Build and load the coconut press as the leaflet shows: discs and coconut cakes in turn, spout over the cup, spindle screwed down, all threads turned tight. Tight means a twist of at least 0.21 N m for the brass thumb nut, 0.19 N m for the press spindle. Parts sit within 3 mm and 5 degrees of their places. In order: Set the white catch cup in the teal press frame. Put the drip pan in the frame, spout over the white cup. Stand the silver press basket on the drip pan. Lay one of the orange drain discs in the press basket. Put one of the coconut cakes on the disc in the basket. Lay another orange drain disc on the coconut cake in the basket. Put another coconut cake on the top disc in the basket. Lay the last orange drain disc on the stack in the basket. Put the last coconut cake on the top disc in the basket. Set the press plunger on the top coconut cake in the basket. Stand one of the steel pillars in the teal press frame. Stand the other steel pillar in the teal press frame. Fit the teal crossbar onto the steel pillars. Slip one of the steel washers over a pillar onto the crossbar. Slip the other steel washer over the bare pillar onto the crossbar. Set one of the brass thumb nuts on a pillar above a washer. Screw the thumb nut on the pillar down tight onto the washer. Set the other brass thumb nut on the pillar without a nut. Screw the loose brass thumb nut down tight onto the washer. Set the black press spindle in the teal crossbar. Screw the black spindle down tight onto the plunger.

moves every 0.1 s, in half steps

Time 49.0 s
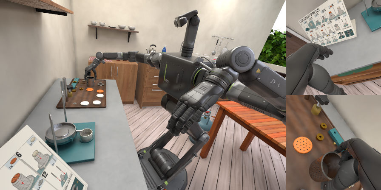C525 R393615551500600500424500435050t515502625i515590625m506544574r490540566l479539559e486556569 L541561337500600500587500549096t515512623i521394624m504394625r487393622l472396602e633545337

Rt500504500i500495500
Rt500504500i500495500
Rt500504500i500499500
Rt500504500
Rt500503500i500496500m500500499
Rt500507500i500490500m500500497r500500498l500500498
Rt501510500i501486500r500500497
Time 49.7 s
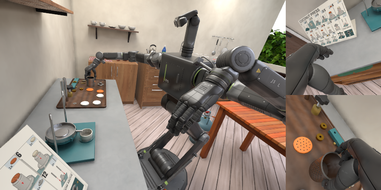C525 R393615551500600500424500435043t515506624i515585625m506544573r490540565l479539558e486556569 L541561337500600500587500549096t515512623i521394624m504394625r487393622l472396602e633545337

Rt500511500i501488500m500500497l501500497
Rt500512500i501488500m500500497r500500497
Ri501488499m500500497r500500497l501501498
Rm500500497l501501498
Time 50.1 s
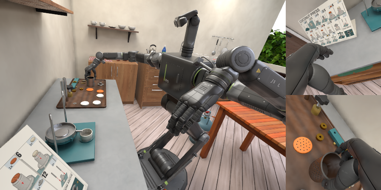C525 R393615551500600500424500435043t515506625i515584626m506544569r490540561l479540555e486556569 L541561337500600500587500549096t515512623i521394624m504394625r487393622l472396602e633545337

R500496498m500500497r500500497l500500498
R500482498m500500497l500500498
R502466496
R516452484m500500497r500501498l500501498
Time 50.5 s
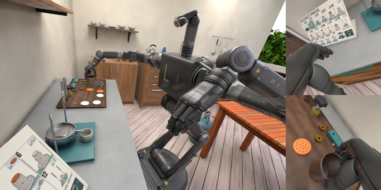C525 R394611550500600500424500435043t515506625i515584625m506544566r490540559l479540553e486555569 L540561338500600500587500549096t515512623i521394624m504394625r487393622l472396602e633545337

R529444467
R547438449
R557438433t501513499m500501499r500501499l500501499
R563442421e540452523
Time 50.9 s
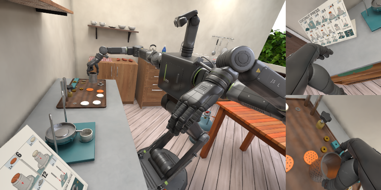C525 R404599539500600501424501435043t515506624i515584625m506544563r490541557l478541552e494544575 L541561338500600500587500549096t515512623i521394624m504394625r487393622l472396602e633545337

R561446415
R557448413t501512500r499501499
R554452411
R552456407
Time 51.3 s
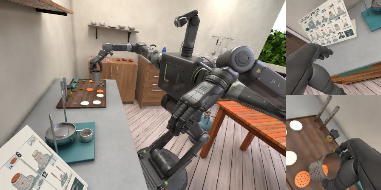C525 R416589521500600501424500435043t515506624i515584625m506545563r490542556l478542551e499538577 L541561337500600500587500549096t515512623i521394624m504394625r487393622l472396602e633545337

R548458403
R544460401
R542462399
R540464395
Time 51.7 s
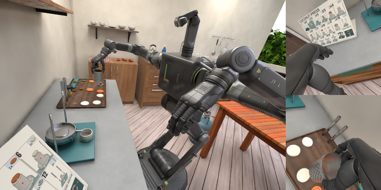C525 R425582503500600501424500435043t515506624i515584625m506545563r490542556l478542551e495542575 L541561337500600500587500549096t515512623i521394624m504394625r487393622l472396602e633545337

R536468393
R532470391
R528472393e415564419
R524474392e416550407
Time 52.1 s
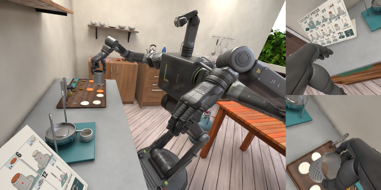C525 R433575478500600500424500435043t515506624i515584625m506545563r490542556l478542551e479557563 L541561337500600500587500549096t515512623i521394624m504394625r487393622l472396602e633545337

R520476388e420538397
R518480388
R514484388
R510486386
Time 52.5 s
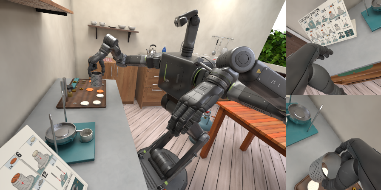C525 R436571454500600501424501435043t515506624i515584625m506545563r490542556l478542551e464563540 L541561337500600500587500549096t515512623i521394624m504394625r487393622l472396602e633545337

R506488386
R502492386
R498496386
R492500388
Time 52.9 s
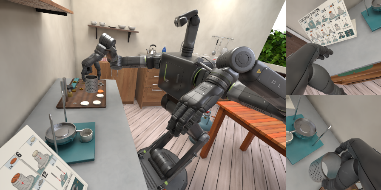C525 R436570430501600501424501435043t515506624i515584625m506545563r490542556l478542551e456563516 L541561337500600500587500549096t515512623i521394624m504394625r487393622l472396602e633545337

R488502388
R482506392
R478512390
R474520392
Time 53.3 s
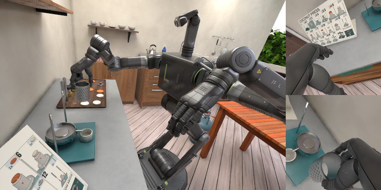C525 R433572409501600501424501435043t515506624i515584625m506545563r490542556l478542551e456561494 L541561337500600500587500549096t515512623i521394624m504394625r487393622l472396602e633545337

R470524397
R466532401
R464540407e525488420
R463552415
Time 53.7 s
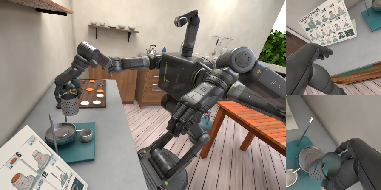C525 R426580384501600502424502435043t515506624i515584625m506545563r490542556l478542551e461558474 L540561337500600500587500549096t515512623i521394624m504394625r487393622l472396602e633545337

R463562427
R471564450
R482560472
R490544492
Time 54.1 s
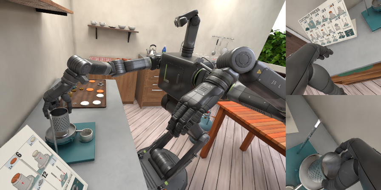C525 R421593374501600501424501435043t515506624i515584625m506545563r490542556l478542551e467559463 L541561337500600500587500549096t515512623i521394624m504394625r487393622l472396602e633545337

R496526502
R498510504
hold
hold
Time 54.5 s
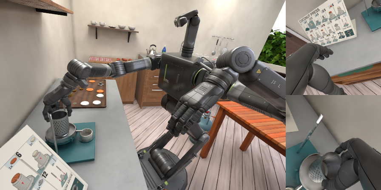C525 R421596374500600501424501435043t515506624i515584625m506545563r490542556l478542551e467561463 L540561337500600500587500549096t515512623i521394624m504394625r487393622l472396602e633545337

hold
hold
hold
R502496506
R502496508
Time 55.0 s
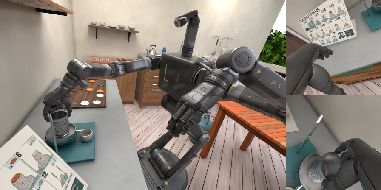C525 R421596374500600501424501435043t515506624i515584625m506545563r490542556l478542551e467562463 L541561337500600500587500549096t515512623i521394624m504394625r487393622l472396602e633545337

hold
R500496506
hold
hold
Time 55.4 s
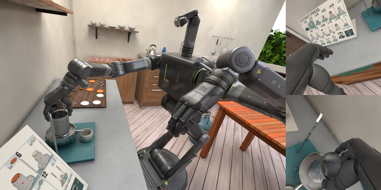C525 R421596375500600501424501435043t515506624i515584625m506545563r490542556l478542551e467562464 L541561337500600500587500549096t515512623i521394624m504394625r487393622l472396602e633545337

R500502502
R500506502
R500508502
R500506502500500502500
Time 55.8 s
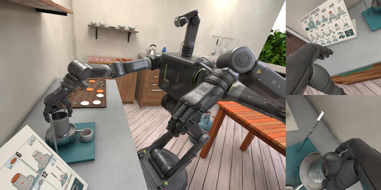C525 R421597375500600501424501435043t515506624i515584625m506545563r490542556l478542551e467563463 L541561337500600500587500549096t515512623i521394624m504394625r487393622l472396602e633545337

R502508504
R502510504
R500508504500500500500
R500504502
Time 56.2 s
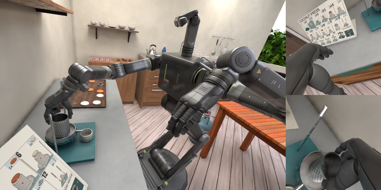C525 R421600375499600501424500435043t515506624i515584625m506545563r490542556l478542551e467564464 L541561337500600500587500549096t515512623i521394624m504394625r487393622l472396602e633545337

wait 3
R502498504t501506500i500494500
Rt500499500i500499500
Ri500501500
R500498502t500498500i500501500
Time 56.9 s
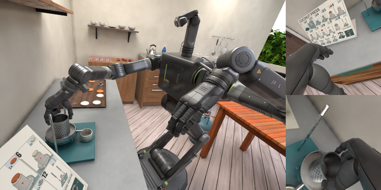C525 R421600375499600501424500435045t515505624i515586625m506545563r490542556l478542551e467564464 L541561337500600500587500549096t515512623i521394624m504394625r487393622l472396602e633545337

Rt500498500i500502500
Rt500497500i500503500
Rt500492500i500510500m500499504r500499502l500498502
Rt500494500m500498507r500498506l501498503
